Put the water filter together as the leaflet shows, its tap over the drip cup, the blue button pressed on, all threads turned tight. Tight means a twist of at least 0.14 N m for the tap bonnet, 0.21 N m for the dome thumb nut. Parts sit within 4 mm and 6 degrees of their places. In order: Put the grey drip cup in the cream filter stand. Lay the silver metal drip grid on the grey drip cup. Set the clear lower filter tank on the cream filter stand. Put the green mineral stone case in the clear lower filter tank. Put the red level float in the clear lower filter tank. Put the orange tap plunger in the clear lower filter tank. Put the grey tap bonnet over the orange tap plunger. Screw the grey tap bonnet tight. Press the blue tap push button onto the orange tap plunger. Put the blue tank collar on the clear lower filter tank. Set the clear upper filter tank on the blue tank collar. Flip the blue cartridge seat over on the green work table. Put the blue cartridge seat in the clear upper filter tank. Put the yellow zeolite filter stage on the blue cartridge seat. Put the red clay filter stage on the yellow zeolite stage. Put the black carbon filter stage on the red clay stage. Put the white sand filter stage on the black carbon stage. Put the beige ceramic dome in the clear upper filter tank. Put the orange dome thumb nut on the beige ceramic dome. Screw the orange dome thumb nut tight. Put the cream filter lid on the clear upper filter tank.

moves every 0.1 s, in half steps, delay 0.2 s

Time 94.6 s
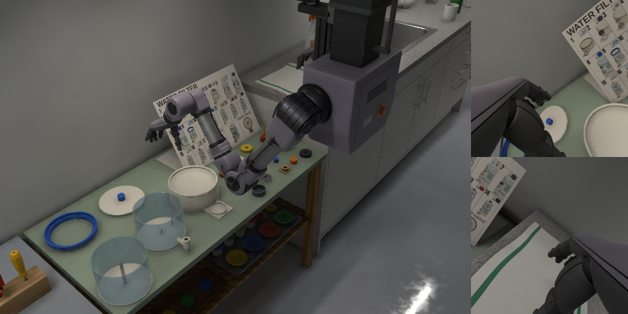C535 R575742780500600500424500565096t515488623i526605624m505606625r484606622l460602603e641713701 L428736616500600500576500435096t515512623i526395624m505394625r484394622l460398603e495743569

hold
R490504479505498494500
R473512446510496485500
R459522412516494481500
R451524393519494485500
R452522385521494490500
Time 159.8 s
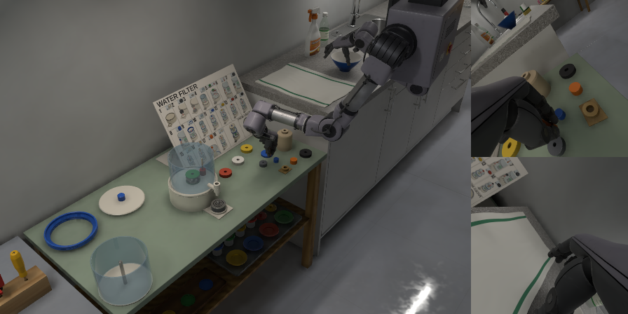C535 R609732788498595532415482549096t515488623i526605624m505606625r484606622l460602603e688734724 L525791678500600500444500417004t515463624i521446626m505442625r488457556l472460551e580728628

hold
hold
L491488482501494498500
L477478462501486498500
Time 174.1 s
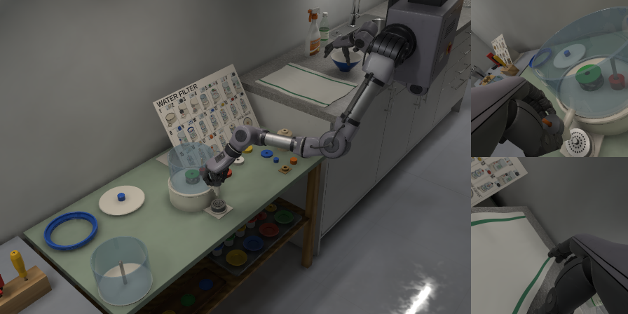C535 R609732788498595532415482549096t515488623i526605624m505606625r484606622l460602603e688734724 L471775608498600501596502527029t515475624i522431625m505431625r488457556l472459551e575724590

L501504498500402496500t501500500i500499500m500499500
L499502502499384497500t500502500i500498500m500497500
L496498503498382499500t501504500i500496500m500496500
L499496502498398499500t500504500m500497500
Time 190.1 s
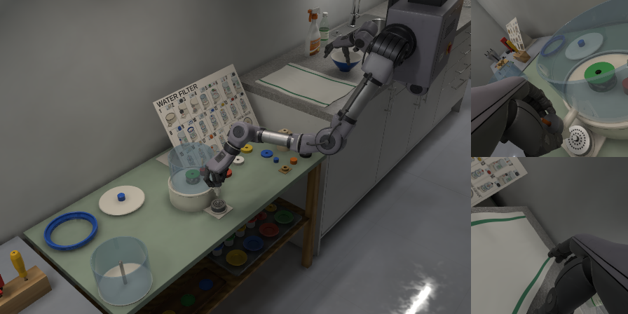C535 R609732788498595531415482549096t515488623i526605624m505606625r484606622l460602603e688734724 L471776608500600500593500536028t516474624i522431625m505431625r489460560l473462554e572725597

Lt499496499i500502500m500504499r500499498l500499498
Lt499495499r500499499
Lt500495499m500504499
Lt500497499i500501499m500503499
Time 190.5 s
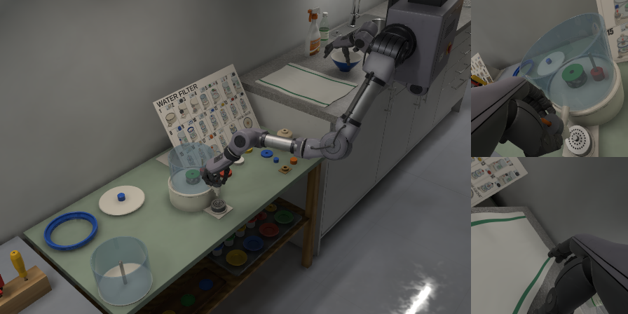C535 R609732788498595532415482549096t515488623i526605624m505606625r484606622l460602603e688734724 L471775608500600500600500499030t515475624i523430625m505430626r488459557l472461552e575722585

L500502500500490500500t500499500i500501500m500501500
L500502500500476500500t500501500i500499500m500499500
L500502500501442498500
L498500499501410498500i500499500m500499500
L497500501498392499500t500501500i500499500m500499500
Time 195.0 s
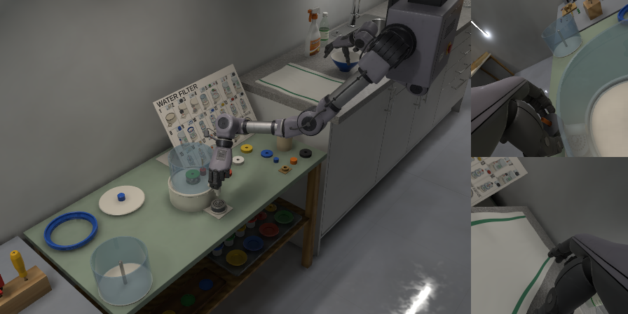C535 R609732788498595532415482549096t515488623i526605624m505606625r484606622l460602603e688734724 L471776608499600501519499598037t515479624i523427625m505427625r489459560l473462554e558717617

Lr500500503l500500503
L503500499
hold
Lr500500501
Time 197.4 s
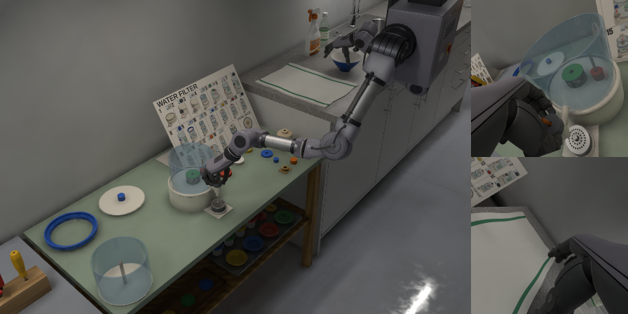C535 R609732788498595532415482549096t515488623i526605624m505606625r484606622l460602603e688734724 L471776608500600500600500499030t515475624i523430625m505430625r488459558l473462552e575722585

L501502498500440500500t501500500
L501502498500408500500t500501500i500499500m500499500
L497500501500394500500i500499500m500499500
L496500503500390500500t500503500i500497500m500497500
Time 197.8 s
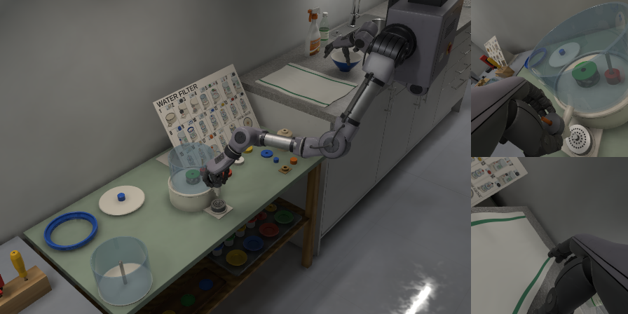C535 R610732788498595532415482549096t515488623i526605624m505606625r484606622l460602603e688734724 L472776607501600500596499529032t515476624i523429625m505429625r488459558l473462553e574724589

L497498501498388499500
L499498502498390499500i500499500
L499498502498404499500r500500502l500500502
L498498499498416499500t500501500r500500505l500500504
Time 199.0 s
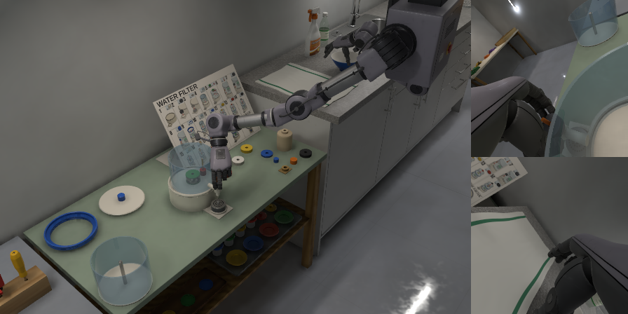C535 R609732788498595532415482549096t515488623i526605624m505606625r484606622l460602603e688734724 L471776607500600500493500600038t515480624i523426625m505426625r489460565l473462559e548705625

L502500501500524500500t500499500i500502500m500502500r500500501l500500501
L501500498500542500500t500498500i500502500m500502500
L501500498500570500500t501487497i499508498m500506498r500500498l500500499
L503502499500592500500t502475492i499513497m500511496l500500497
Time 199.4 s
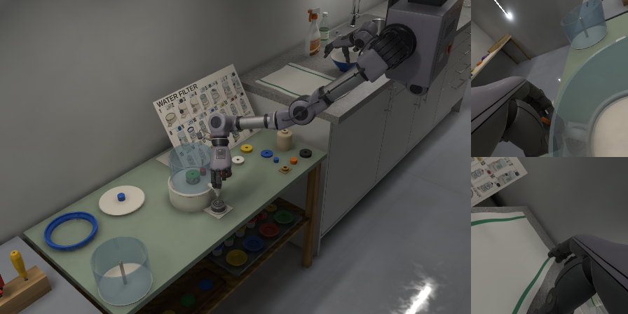C535 R609732788498595532415482549096t515488623i526605624m505606625r484606622l460602603e688734724 L471776608500600500505500600031t515475624i523429625m505430625r489460566l473462559e551709623

L503502499500604500500i499511497r500500497
L503500499500604500500t501480494m500510497r500500497l500500498
L503500499500604500500t501483496i499510498m500509498r500500497l500500498
L501500498502606501500t500486496i499508498m500508498r500500497l500500498
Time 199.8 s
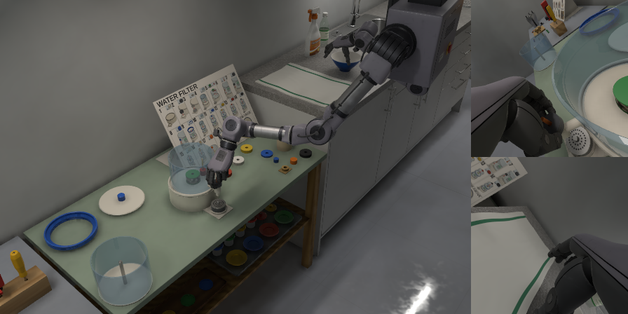C535 R610732788498595531415482549096t515488623i526605624m505606625r484606622l460602603e688734724 L471776608500600500563500577028t516473624i522431625m505431625r489460563l473462557e565722610

L501502498502606501500t500489497i500507498m500506498r500500497l500500498
L502500501502594501500t499492498i500505499m500505498l500500498
L500500500502556501500t499494499i500504500m500504499r500499497l500499498
L500500500l500499498
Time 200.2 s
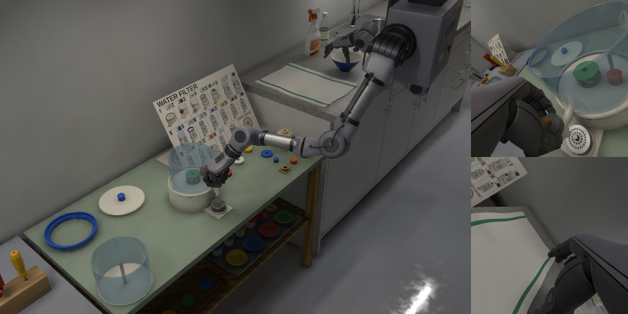C535 R609732788498595531415482549096t515488623i526605624m505606625r484606622l460602603e688734724 L471776608500600499599500515028t515474624i523430625m505430625r489460559l473462555e574724591

L500500500503502499500t500493499i500505499l500499498
Lt500496499i500503499m500503499r500498499l500499499
Lt501497499i500502499m500502499r500499501l500499500
L500500500500498500500t500498500r500500501
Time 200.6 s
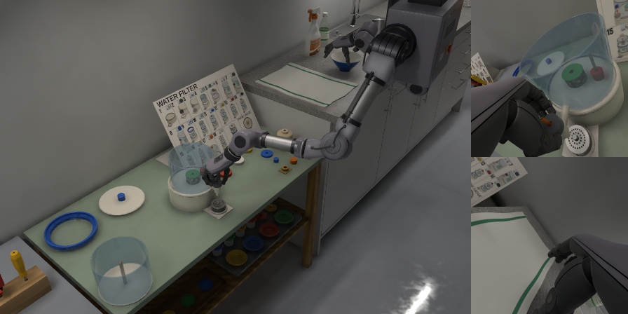C535 R609732788498595532415482549096t515488623i526605624m505606625r484606622l460602603e688734724 L471776608500600500600500499029t514474624i523430626m505430625r488459557l473461552e575722584

L500500500500488500500t500499500i500501500m500501500r500501500l500501500
L500502500500470500500t499500500i500500501m500500501l500501500
L500502500500436500500i500499500m500499500
L500502500500406500500t500501500i500499500m500499500
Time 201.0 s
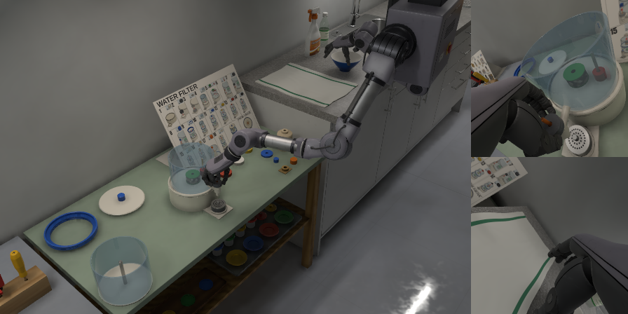C535 R609732788498595532415482549096t515488623i526605624m505606625r484606622l460602603e688734724 L471776608500600500600500504031t514476624i523430625m505429625r488459557l473461552e575722585

L499500502500390500500i500499500m500498500
L497498501498388499500t501504500i500497500m500496500
L497498501498390499500t501503500i500497500m500497500
L497498501498394499500
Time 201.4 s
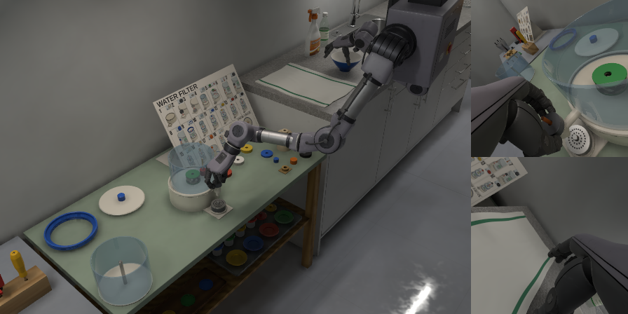C535 R610732788498595532415482549096t515488623i526605624m505606625r484606622l460602603e688734724 L471776608500600501577499564034t514477624i523428626m505428626r488459557l473461552e572725599

L499500502498406499500t500501500r500501502l500500502
L499500502498416499500t500501500i500501500r500501505l500501504
L500498500498434499500m500501500r500501506l500501505
L500498500498462499500r500501506l500501505
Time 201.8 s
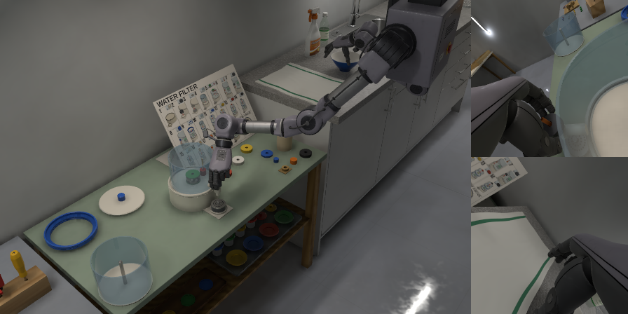C535 R609732788498595532415482549096t515488623i526605624m505606625r484606622l460602603e688734724 L471776608499600501517499599039t514479624i523425626m505425626r488459558l473462553e558716618

Lr500500504
L503502499501498498500r500500503
Lt501500500
L498498499500500500500
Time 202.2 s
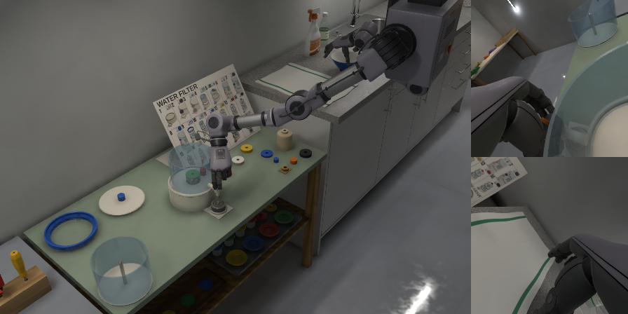C535 R609732788498595532415482549096t515488623i526605624m505606625r484606622l460602603e688734724 L471776608500600500493500600039t514480624i523426626m505426626r489460565l473463559e548705626

Lt500498500i500504500m500503500l500500501
L503500499500504500500i500502500m500501500
L500500500500512500500t501483497i499509498m500508498r500500499l500500499
L500500500500524500500t500499500i500502500m500502500r500500501l500499500
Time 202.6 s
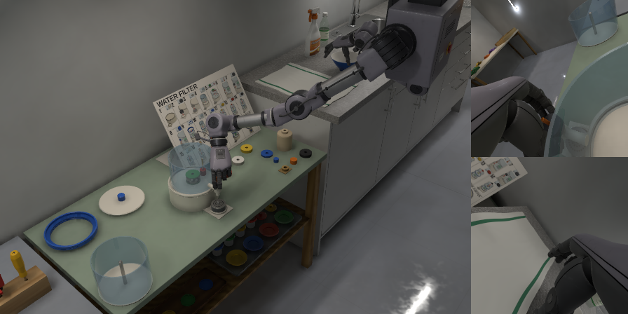C535 R610732788498595532415482549096t515488623i526605624m505606625r484606622l460602603e688734724 L471776608500600500493500600036t515479624i523428626m505428626r489460566l473463559e548705626

L500500500500542500500t500499500i500502500m500501500
L500500500500570500500t501490498i499507499m500505499r500499499l500500499
L502502501500592500500t501480495i499511497m500509497r500500497l500500497
L504502500500602500500
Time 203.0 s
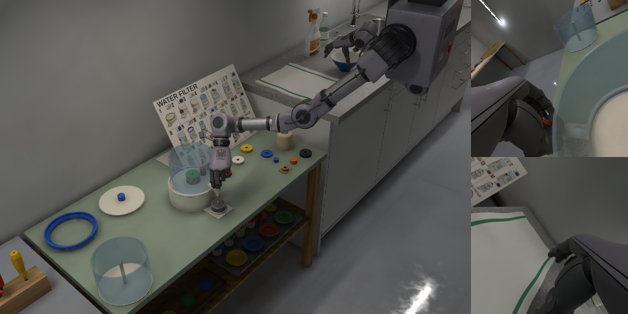C535 R609732788498595532415482549096t515488623i526605624m505606625r484606622l460602603e688734724 L471776608500600500515500599031t515477624i523430626m505430625r489460566l473462559e553712621

L503502499500604500500t501483496m500509497r500500497l500500498
L503502499502606501500t500487497i499508498m500507498r500500497l500500498
L503500499502606501500t500490498i500506499m500506498r500500497l500500498
L503500499502606501500t499493498i500505499m500504498r500500497l500500498
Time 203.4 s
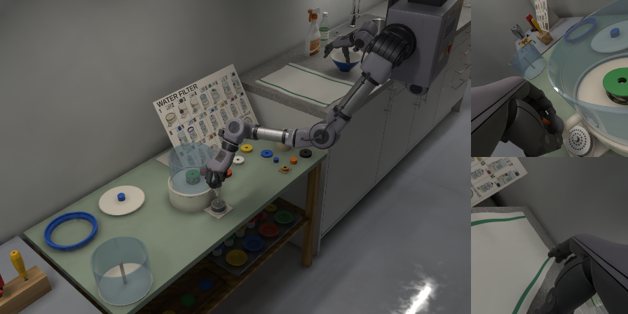C535 R609732788498595531415482549096t515488623i526605624m505606625r484606622l460602603e688734724 L471776608501600500576500564028t515474624i522431625m505431625r489460563l473462556e568724605

L503500499502592501500t499495499i500504499m500504499r500499497l500499498
L503500499502556501500t499496499m500503499l500499498
Lm500504499r500499499
L500502500t500494499i500506499m500505499r500499499l500499499
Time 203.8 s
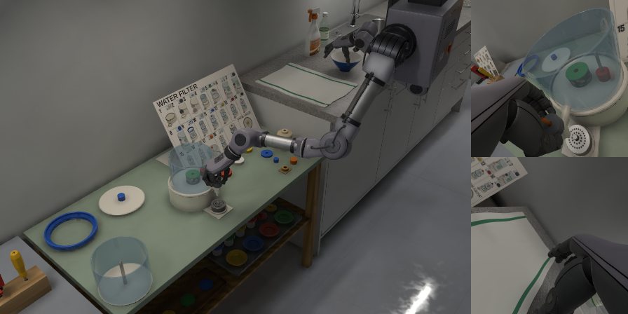C535 R609732788498595531415482549096t515488623i526605624m505606625r484606622l460602603e688734724 L471776608500600499600500502030t515475624i522430625m505430625r488459559l473462554e575723587

Lt500493498m500506498r500499499
Lt500492498r500499499l500499499
L500500500501496498500t500495499i500504499m500504499
L501500498500488500500t500499500i500501500m500501500
L501500498500470500500t500501500i500499500m500499500r500501501l500501501
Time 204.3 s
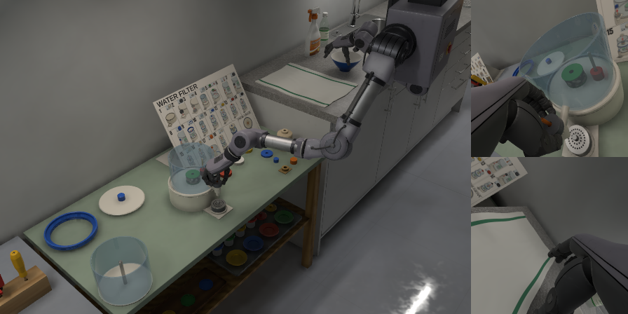C535 R609732788498595532415482549096t515488623i526605624m505606625r484606622l460602603e688734724 L471776608500600500600500499029t515475624i522431625m505430625r488458557l472460552e575722585

L501502498500436500500m500499500
L498502499501406498500t500501500i500499500m500499500
L499500502500392500500t500501500i500499500m500498500
L497498501498388499500t500503500i500497500m500497500
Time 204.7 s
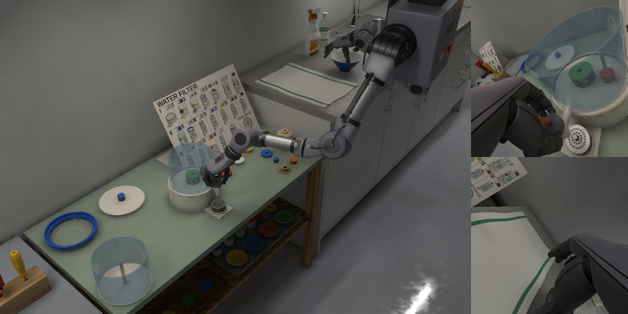C535 R609732788498595532415482549096t515488623i526605624m505606625r484606622l460602603e688734724 L471776607500600500598500522032t515476624i523429626m505429625r488459558l473461552e574724590

L497500501498388499500
L497498501498392499500r500500501l500500501
L499498502498406499500
L499498502498420499500r500501503l500501503
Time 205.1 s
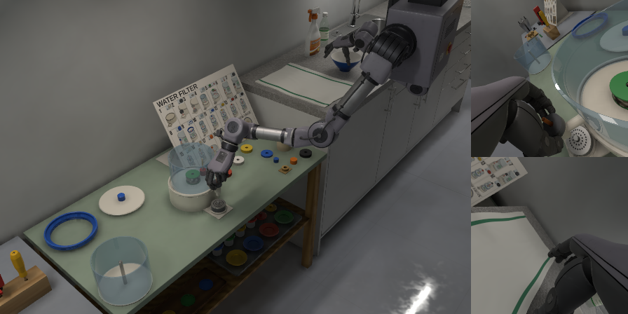C535 R610732788498595532415482549096t515488623i526605624m505606625r484606622l460602603e688734724 L471776607500600501555499583037t514479624i523427626m505427625r488459558l473461553e565722609

L500500500498432499500r500501505l500501504
L499498502498460499500r500501505l500501504
Lr500500504l500500503
Ll500500502
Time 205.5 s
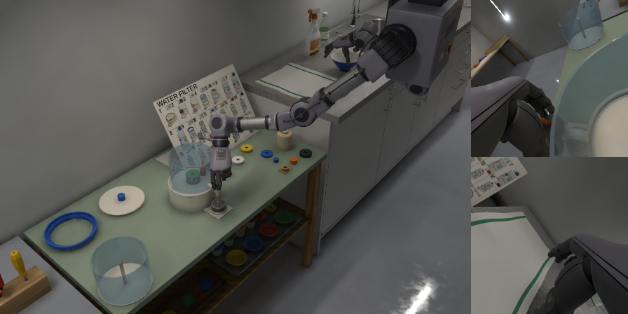C535 R609732788498595532415482549096t515488623i526605624m505606625r484606622l460602603e688734724 L471776607500600501499499600038t515480624i523426626m505426625r489460561l473462556e550708624

Lr500500502
L500500500500502500500t500498500i500503500m500503500l500500501
L500500500500506500500m500502500
L503500499500512500500t502484497i499509498m500508498r500500499l500500499
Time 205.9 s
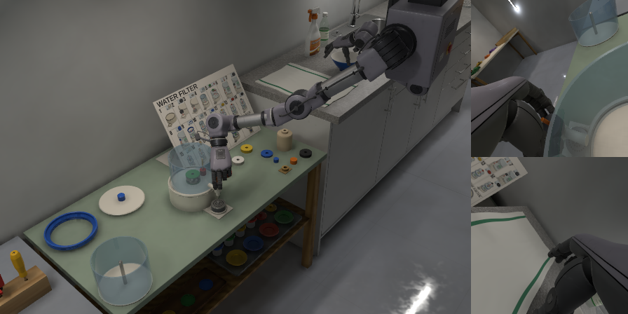C535 R610732788498595532415482549096t515488623i526605624m505606625r484606622l460602603e688734724 L471776608500600500492500600038t515480624i523426626m505426625r489460565l473462559e548704626

L500500500500524500500t500499500i500502500m500502500r500501500l500501500
L500502500500542500500t500497500i500502500m500502500r500501500
L501502498500568500500t501486497i499508498m500507498r500500498l500500499
L503502499500592500500t502474492i499514496m500512495r500500497l500500497
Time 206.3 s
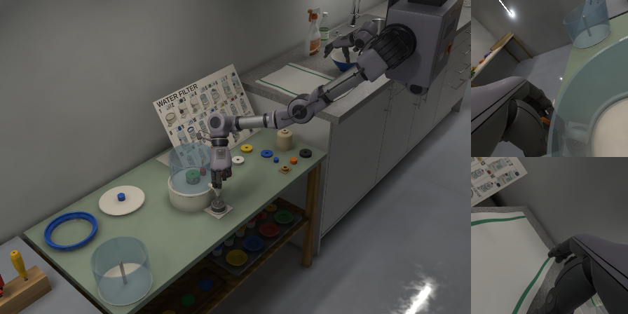C535 R609732788498595532415482549096t515488623i526605624m505606625r484606622l460602603e688734724 L471776608500600500501500600030t515475624i523430625m505430625r489460566l473462559e551709623

L504502500500604500500r500500497
L503500499500604500500t501478494m500510497r500500497l500500498
L503500499500604500500t500482495i499510498m500509498r500500497l500500498
L503500499502604501500t500484496i499509498m500508498r500500497l500500498
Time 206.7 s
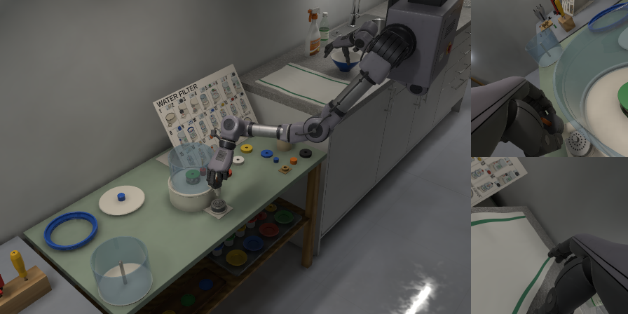C535 R609732788498595531415482549096t515488623i526605624m505606625r484606622l460602603e688734724 L471776608500600500556500583028t516474624i522431625m505431625r489461563l473463557e565722610

L504500497503604499500t500488497i499507499m500506498r500500497l500500498
L504500497502592501500t500492498i500506499m500505498r500499497l500499498
L501500498502556501500t499495499i500504499m500504499l500499498
Lt499497499i500504499m500503499r500499499
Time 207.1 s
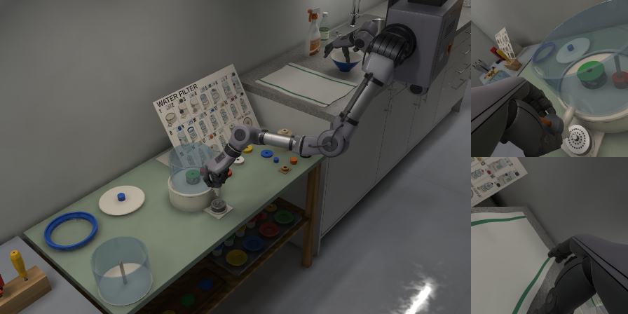C535 R609732788498595531415482549096t515488623i526605624m505606625r484606622l460602603e688734724 L471776608501600500597500523029t515474624i522431625m505430625r489460559l473463554e574724591

Lr500498500l500499499
Lr500499501l500499500
L501500498500498500500i500503499
L501500498500488500500t500499500i500501500m500501500r500501500l500501500
